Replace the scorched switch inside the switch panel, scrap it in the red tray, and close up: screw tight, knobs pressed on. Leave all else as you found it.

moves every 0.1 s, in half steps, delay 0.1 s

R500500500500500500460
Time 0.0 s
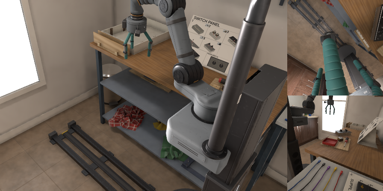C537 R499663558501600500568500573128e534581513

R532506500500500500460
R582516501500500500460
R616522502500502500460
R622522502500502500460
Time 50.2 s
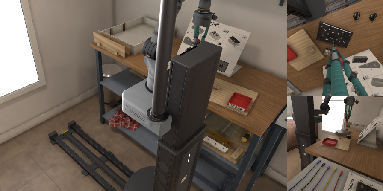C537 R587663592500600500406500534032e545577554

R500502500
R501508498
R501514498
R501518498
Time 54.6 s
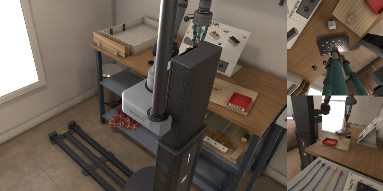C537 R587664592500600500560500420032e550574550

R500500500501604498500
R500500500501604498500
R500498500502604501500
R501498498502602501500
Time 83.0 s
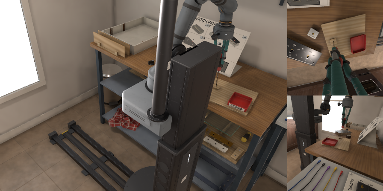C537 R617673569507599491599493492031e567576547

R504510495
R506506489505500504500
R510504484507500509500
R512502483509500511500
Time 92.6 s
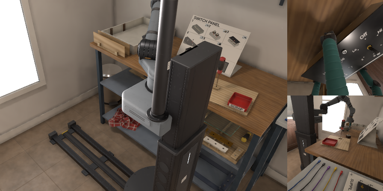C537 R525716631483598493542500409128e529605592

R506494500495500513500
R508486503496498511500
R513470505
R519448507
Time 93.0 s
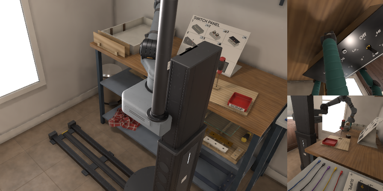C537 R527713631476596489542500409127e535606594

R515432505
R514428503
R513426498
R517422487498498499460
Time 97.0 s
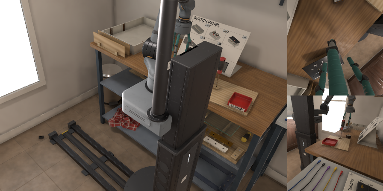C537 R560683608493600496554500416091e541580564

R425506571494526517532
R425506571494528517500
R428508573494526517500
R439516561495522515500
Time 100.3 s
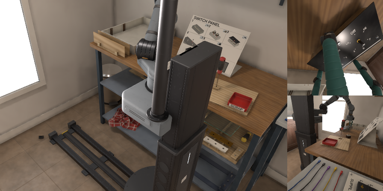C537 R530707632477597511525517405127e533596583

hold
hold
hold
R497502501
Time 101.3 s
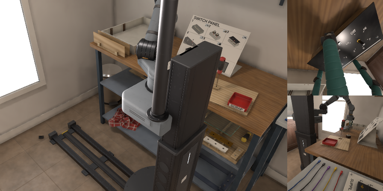C537 R530707632477597510526516405126e533596583

R501486498485500495500
R503484499487500495500
R503482499489500496500
R501482496489500496500
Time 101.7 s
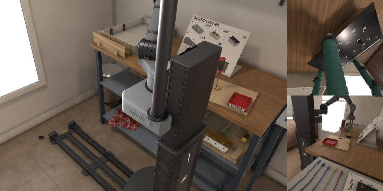C537 R530705632480598501525506403126e532597586

R501478496491500497500
hold
hold
hold
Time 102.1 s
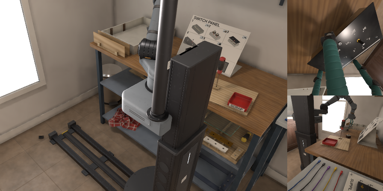C537 R530703632482598497525501403126e532598587

hold
R499490496494500498500
R510490489
R529490478494500498500
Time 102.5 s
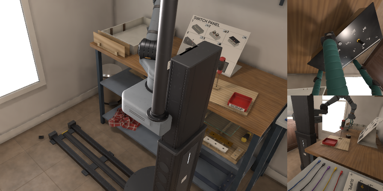C537 R530703632483598496525501403126e532598587

R542490470
R545490467
R543490468
R543490468
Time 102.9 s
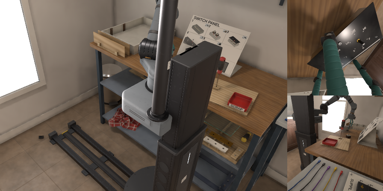C537 R539703626483598496525501403126e537596584

R541492468
R543492468
R543494468494502498500
R543496468
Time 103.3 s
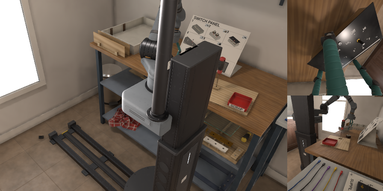C537 R547703621483598496525501403126e541594581

R538496469494502500500
R540496469496504501500
R543498468496504499500
R543500468494504498500
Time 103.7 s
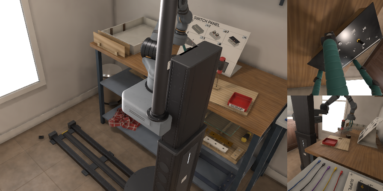C537 R557705614482598496523500403126e549593578

R540500469494504498500
R540500469494504498500
R540498469494504500500
R541498468494504500500
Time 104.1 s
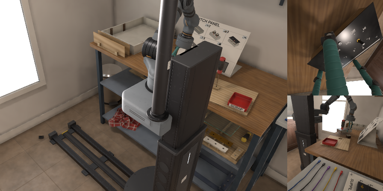C537 R565707609483598496520500402126e554594576

R540500469496504499500
R538502471496504499500
R527504478
R515506488
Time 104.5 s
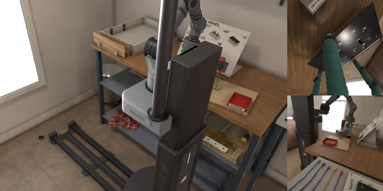C537 R574709603482598496517499402126e560594574

R503508497
R501506498
R499502497496502499500
hold
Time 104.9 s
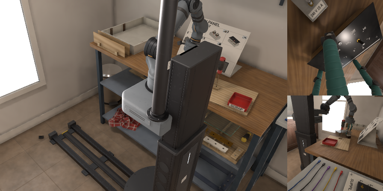C537 R576712601482598495517498402126e563597575

hold
R498494499
R498492499
R498490499
R498500499502500501510
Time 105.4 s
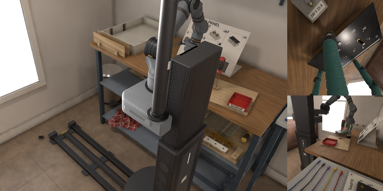C537 R576712601482598495517498401126e563597575

hold
hold
hold
R498502499
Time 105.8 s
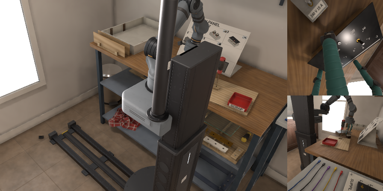C537 R576712601482598496517499401128e563597575

hold
hold
R498498499500500506500
R499494502500500513500
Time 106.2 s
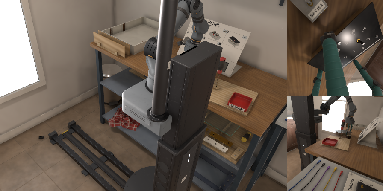C537 R576712601480598496517499401128e564597575

R505486504499500515500
R509476503499500510500
R516456501
R518438504501500498462
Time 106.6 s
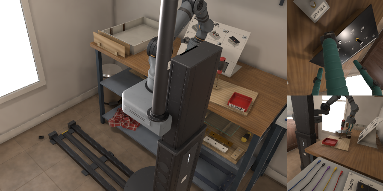C537 R578706602473596495517499402128e568596574

R502426513505496485500
R478422520507490473500
R447426524507482467500
R424438525507474467460
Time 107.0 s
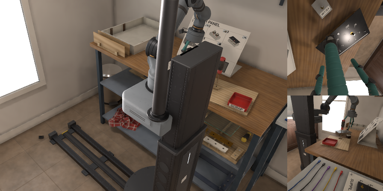C537 R576692605487599498522501403108e558588569

R404460520503464478467
R390478513501458492500
R383488508500454500500
R382490506497454501500
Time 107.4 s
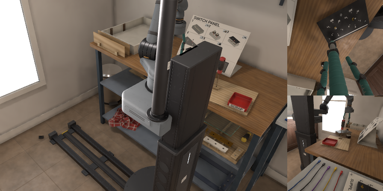C537 R554684609501600501549500413072e534580563

R379492507497454501500
R379492507499454502500
R380490503499454502500
R384490498499456502500
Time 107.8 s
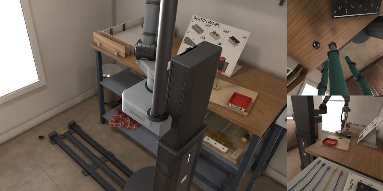C537 R524681610501600500579499439070e516578560

R387492491499458502500
R389494483499458502500
R391494473499458502500
R393494465502458501500
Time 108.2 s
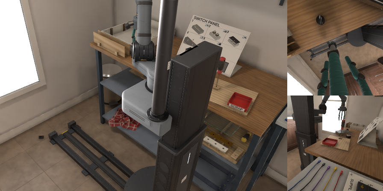C537 R502680607501600500594499465070e507577557

R397496456502460501500
R400498446499462502500
R403498437497462501500
R405498433499462502500
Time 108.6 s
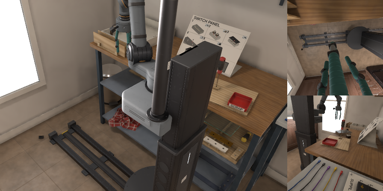C537 R480679596501600500600499495071e497576549

R405500427499464502500
R405500425499464502500
R407500426500464500500
R407500426498464499500
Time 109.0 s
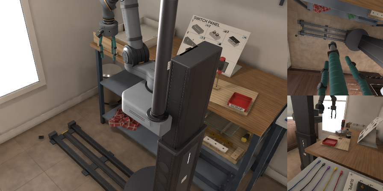C537 R456679578500600501596499527070e485575537

R407500426497464501500
R405500427499464502500
R405500425499464502500
R406500423499464502500
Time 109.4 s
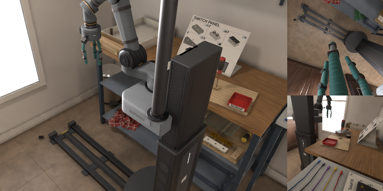C537 R438679564501600501587499549071e478576532

R407500426499464502500
R413500432499466502500
R447500458499478502500
hold
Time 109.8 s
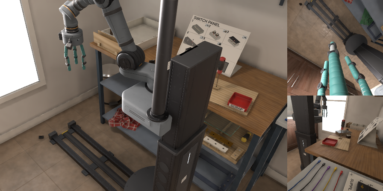C537 R419679548501600501571499570070e466578525

R501500503
hold
hold
hold
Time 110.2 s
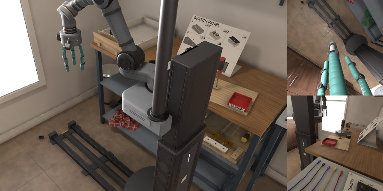C537 R418679548500600500571500571071e465579524

B502500500
B506500500
B513500500
B521500500
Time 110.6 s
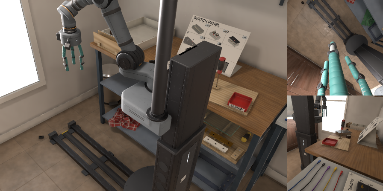C537 R417679549500600500571500571071e464579526

B529500499
B535500499
B541500499
B546500500
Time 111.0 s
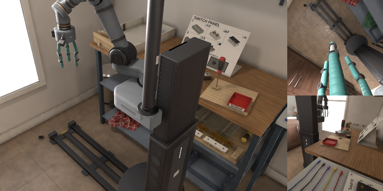C537 R406679560500600500571500571071e453579537

B551500500
B556501499
B560501499
B564500499
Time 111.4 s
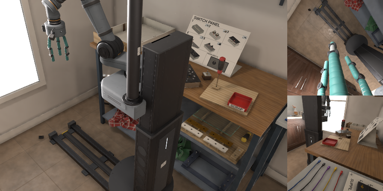C537 R390679574500600500571500570070e440579549

B566500499
B568501499
B570501499
B571500499
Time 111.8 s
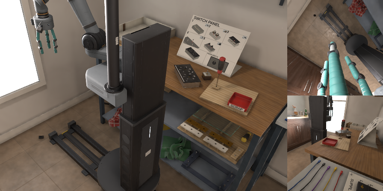C537 R369679595500600500571500570071e418579569

B571501499
B569501499
B568501499
B566501499
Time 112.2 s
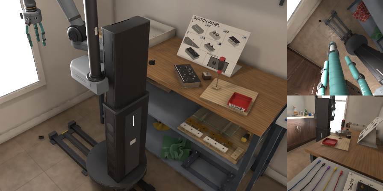C537 R346679617500600500571500570070e396579591

B563500499
B559501499
B554501499
B549501499
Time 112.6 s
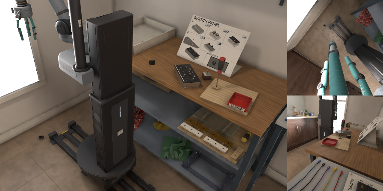C537 R326679636500600500572500570071e375579610

B545501499
B539500499
B533501500
B526501500
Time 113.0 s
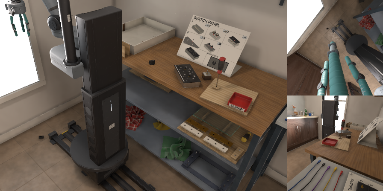C537 R312679650500600500572500570070e360579624

B519500500
B512500500
hold
hold
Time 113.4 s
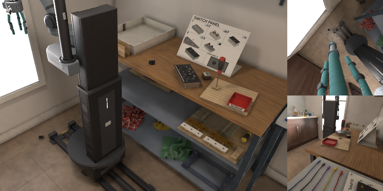C537 R307679655500600500572500570070e354579631

hold
hold
hold
hold
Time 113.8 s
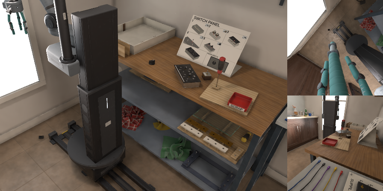C537 R307679654500600500572500570070e354579630

R500502500
R500508500e500508500
R500516500e500516500
R500522500e501524498
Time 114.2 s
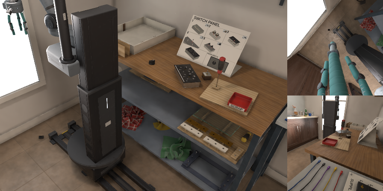C537 R307681654500600500572500570070e353579631

R500526500e503528499
R500532500e502534501
R500540500e500538500
R500546500e497542501
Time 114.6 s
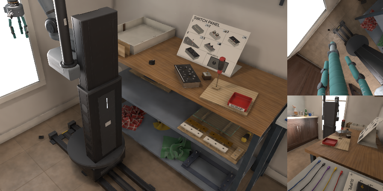C537 R307687654500600500572500570070e354586631

R500550500e497542501
R500548500e497542501
R500542500e500540500
R500538500e500540500
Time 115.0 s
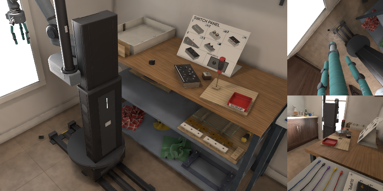C537 R307698654500600500572500570071e353595631

R500540500e500540500
R500542500e500540500
R500538500e500540500
R500538500e500540500
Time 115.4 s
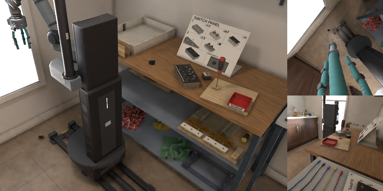C537 R307708654500600500572500570071e353606631

R500538500e500540500
R500540500e500540500
R500540500e500540500
R500538500e500540500
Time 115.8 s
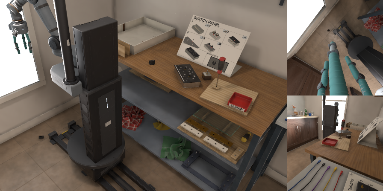C537 R307716654500600500572500570070e353613631

R500540500e500540500
R500542500e500540500
R500540500e500540500
R500538500e500540500
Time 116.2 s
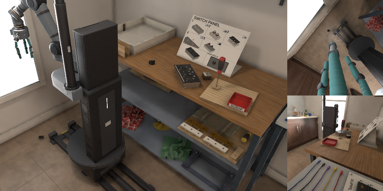C537 R307726654500600500572500570071e353624631

R500538500e500540500
R500538500e500540500
R500542500e500540500
R500542500e500540500
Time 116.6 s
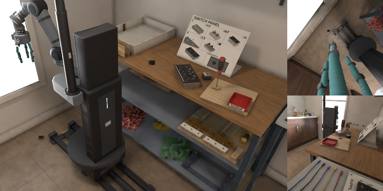C537 R307734654500600500572500570070e353631631

R500540500e500540500
R500536500e500540500
R500540500e500540500
R500540500e500540500
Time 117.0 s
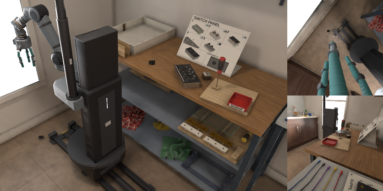C537 R307742654500600500572500570071e353639631

R500542500e500540500
R500538500e500540500
R500538500e500540500
R500540500e500540500
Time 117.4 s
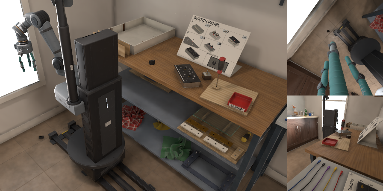C537 R307751654500600500572500570071e353648631

R500540500e500540500
R500538500e500540500
R500540500e500540500
R500540500e500540500
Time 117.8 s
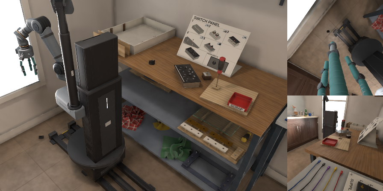C537 R307761654500600500572500570070e353660631

R500542500e500540500
R500542500e500540500
R500538500e500540500
R500538500e500540500
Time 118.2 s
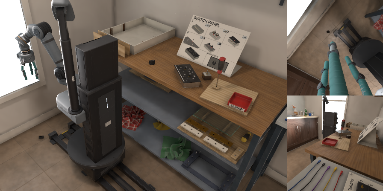C537 R307770654500600500572500570071e353668631

R500536500e503540499
R500532500e504540499
R500526500e504534499
R500520500e501524498
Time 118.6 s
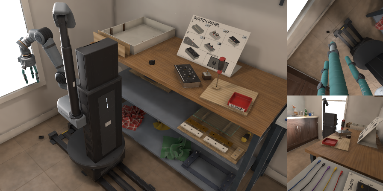C537 R307778654500600500572500570071e354677631

R500512500e498512499
R500508500e500506500
R500504500
hold
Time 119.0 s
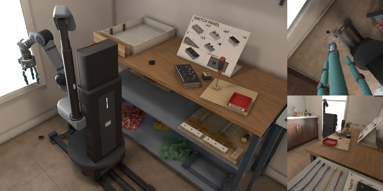C537 R307779654500600500572500570070e354679630

R500500500
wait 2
R500504500
R500508500e500506500
R500514500e500514500
R500522500e500522500
